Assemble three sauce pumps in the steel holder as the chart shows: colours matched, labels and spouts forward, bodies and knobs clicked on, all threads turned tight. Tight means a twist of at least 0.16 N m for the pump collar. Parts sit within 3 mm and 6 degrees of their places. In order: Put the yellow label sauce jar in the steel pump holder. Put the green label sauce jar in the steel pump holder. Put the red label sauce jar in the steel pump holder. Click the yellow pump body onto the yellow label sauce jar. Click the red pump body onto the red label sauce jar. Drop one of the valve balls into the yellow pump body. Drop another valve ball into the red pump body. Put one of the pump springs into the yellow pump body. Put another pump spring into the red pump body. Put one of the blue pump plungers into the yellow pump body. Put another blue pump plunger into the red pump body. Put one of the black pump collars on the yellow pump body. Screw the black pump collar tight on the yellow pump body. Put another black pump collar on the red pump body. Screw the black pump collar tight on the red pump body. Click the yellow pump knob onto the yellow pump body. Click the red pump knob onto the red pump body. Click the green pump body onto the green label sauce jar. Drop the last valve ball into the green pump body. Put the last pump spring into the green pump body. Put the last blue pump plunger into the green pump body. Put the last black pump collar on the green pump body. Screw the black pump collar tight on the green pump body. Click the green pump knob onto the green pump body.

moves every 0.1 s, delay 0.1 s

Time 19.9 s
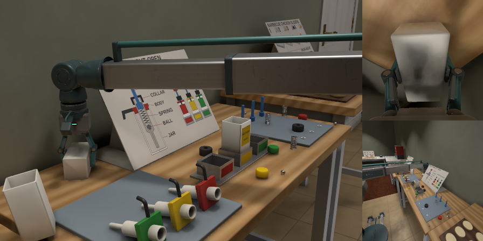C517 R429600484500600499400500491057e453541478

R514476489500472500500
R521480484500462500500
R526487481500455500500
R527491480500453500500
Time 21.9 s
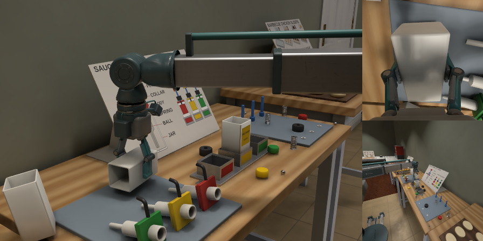C517 R470594455500600501592500460057e495536449

R501501499500497500500
R500500500
hold
hold
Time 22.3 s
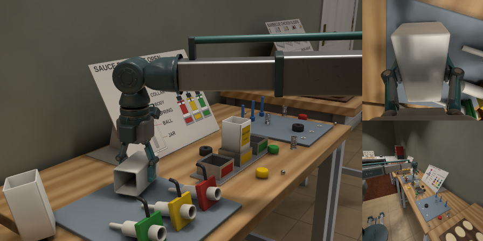C517 R471594454501600501594500465057e495536449

R500503501
R500507501
R500508501500500501500
R500506500
R500503500
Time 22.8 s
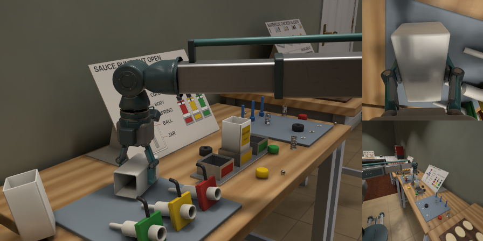C517 R471597454500600501594500465057e495538449

hold
hold
hold
R500500500500499500510
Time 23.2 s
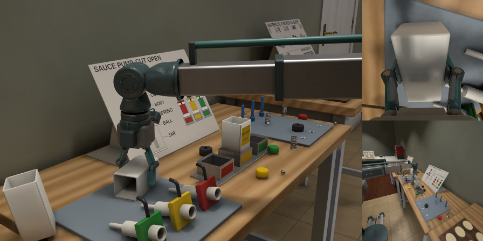C517 R471597454500600501594501465057e495539449

R500500500500499500509
hold
hold
hold
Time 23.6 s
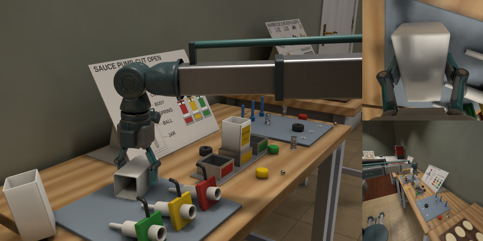C517 R471597454500600501594501466066e495539449

hold
R500486500
R500471500
R500458499502500499500
R499456495507500497519
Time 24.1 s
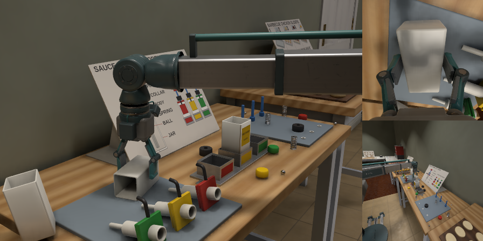C517 R471589454500600501594501466066e495531449

R494468484518501493500
R489484471529501488500
R485500462539501485500
R484511461543500483500
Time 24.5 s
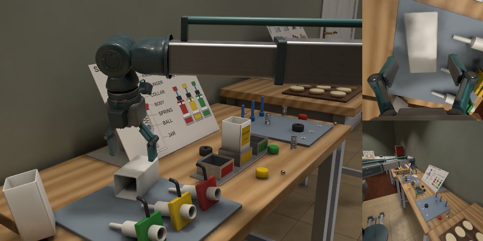C517 R468581446511594531594500465085e486527427

R488518469538500485500
R492521479529500489500
R497516490517500494500
R499508496508500497500
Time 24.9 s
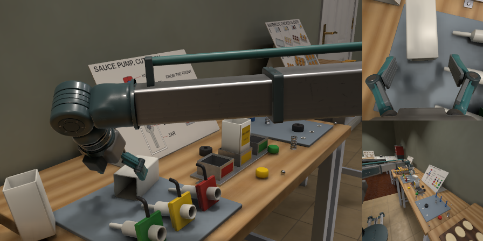C517 R465587438524573564594500465085e476544403

hold
hold
hold
R503510509
R506519517
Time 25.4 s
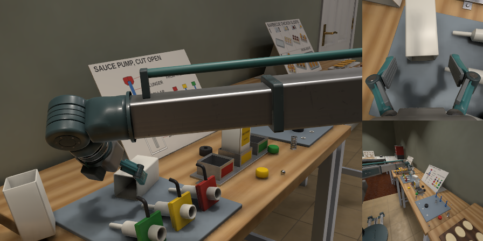C517 R465588437524572565594500465085e476545402

R508524522
R507522520500499500500
R505517515
R503511510
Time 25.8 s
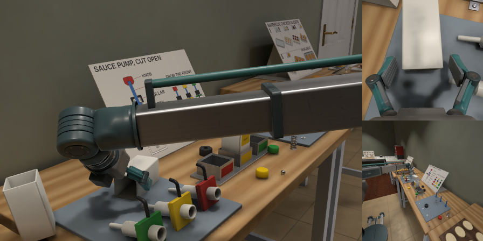C517 R467596445524572566594500466085e478552408

R502506505
hold
hold
R500500500500500500460
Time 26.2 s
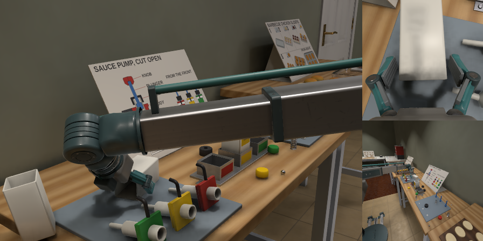C517 R468598446524572566594500466085e479554410

R500500500500500500460
R500500500500500500460
R500500500500500500460
R500500500500500500460
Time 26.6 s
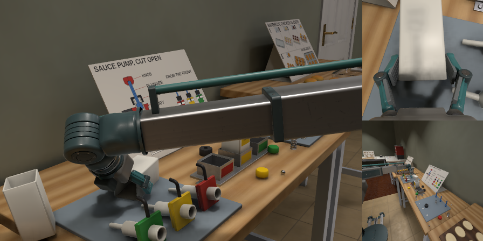C517 R468598446524572566594500466058e479554410

R500500500500500500460
R500500500500500500490
R500500500500500500490
R500500500500500500490
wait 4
R496490491492500503500
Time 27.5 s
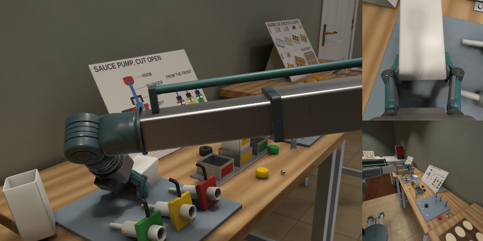C517 R468598446524572566594500466057e479554410

R493479482483500506500
R491467478470500511500
R491462481461500515500
R492459488454500518500
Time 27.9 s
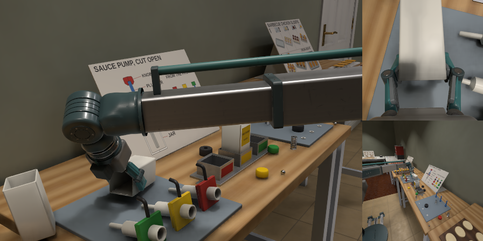C517 R466590441517587546594500466057e482536417

R494459495452500518500
R496460504451500518500
R498464512451500518500
R500477519453500518500
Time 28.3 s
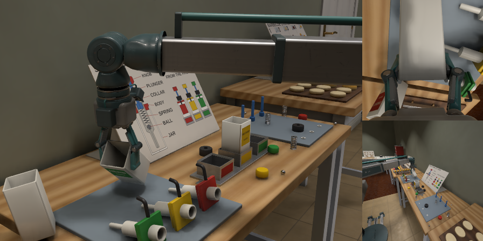C517 R464578439500600497594499466057e489522437

R501491522456500517500
R501509518462501515500
R500520511468501512500
R500518505480500508500
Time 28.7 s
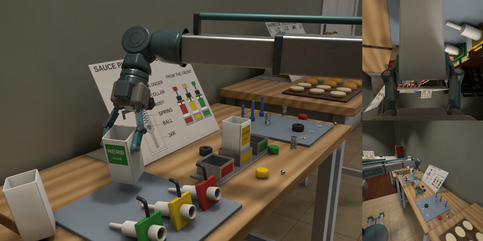C517 R464574446479579442594500466057e500532473

R500510502490500504500
hold
hold
hold
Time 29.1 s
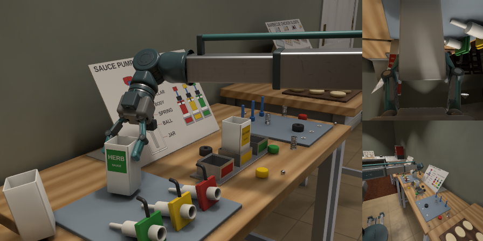C517 R464578446476569432594500466057e501537476

R501504500501500499500
R501507500
R500508499
R500506500
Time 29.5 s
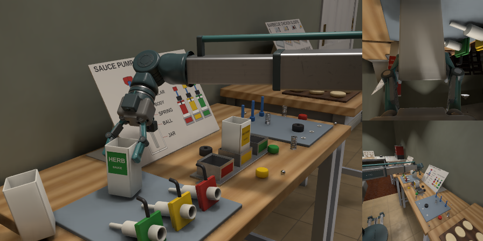C517 R464580446476570433594499466057e501539476

hold
R500502500
hold
hold
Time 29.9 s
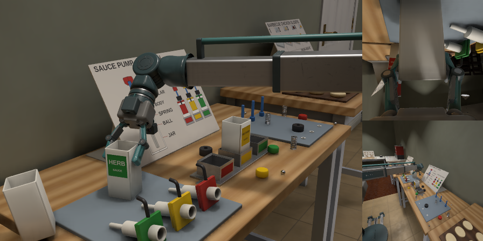C517 R464581446476570433594499466057e501540476

hold
hold
R500501500
hold
hold
R500501500501500500528
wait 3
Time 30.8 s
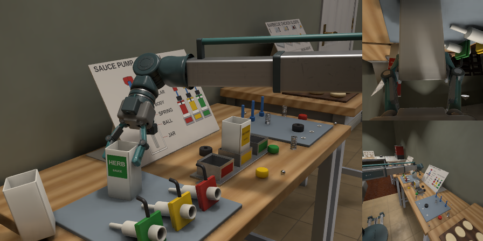C517 R464581446476570433594500466064e501540476

hold
hold
hold
hold
R504490509500502497500
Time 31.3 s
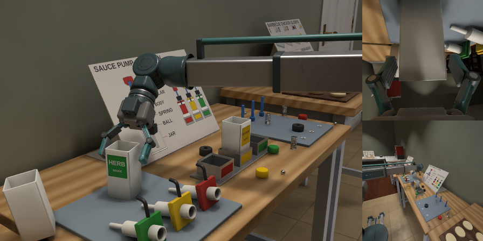C517 R464581446476571433594500466085e501540476

R507480518502506492500
R509472524505516483500
R508468523508525475500
R506467517510532471500
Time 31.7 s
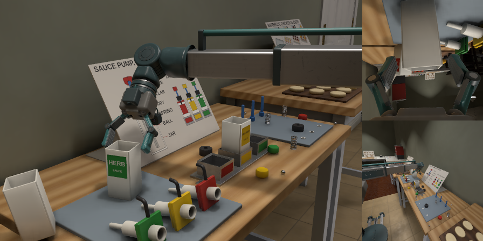C517 R466574452478576439589489455085e502529478

R503467510512536470500
R500468502513538472500
R498471494514539475500
R495481485514540478500
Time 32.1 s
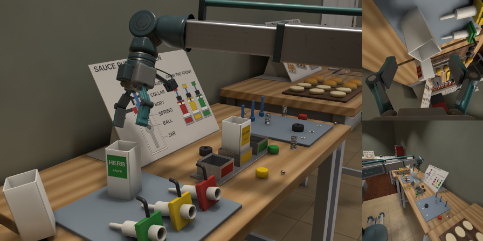C517 R467564456484589457559473424085e499515472

R493494479515541480500
R492512480516542482500
R494525485517542485500
R497532492516537489500
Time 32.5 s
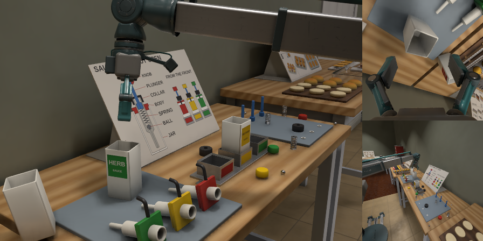C517 R465561450493598480507481402085e493508455

R499530497513530493500
R500520499508518496500
hold
R500502500
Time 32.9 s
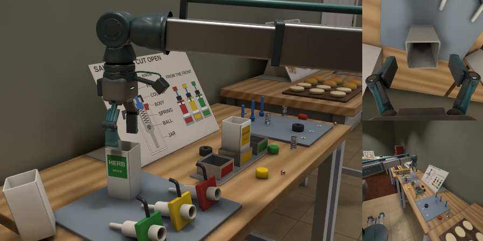C517 R464571448500600499468499405085e489516444

hold
R500500500500500500500
R500501500
R500508500
R500516499500501500500
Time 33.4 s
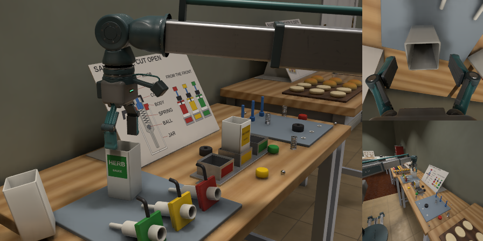C517 R464571448500600500466500406085e489516444

R500520499
R500518499
R500513500
R500509500
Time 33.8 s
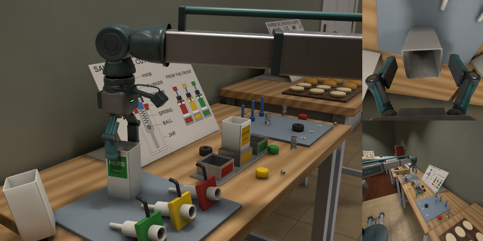C517 R464578447500600500465500406085e489522443

hold
R500502500
hold
R500500500501500500460
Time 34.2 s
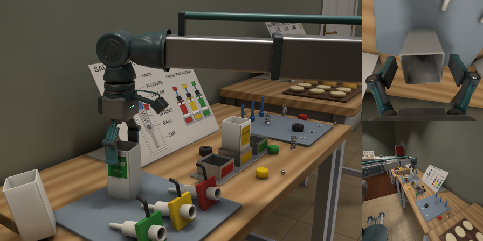C517 R464580448500600500465500406085e489523444

R500500500501500500460
R500500500500500500460
R500500500500500500460
R500500500500500500460
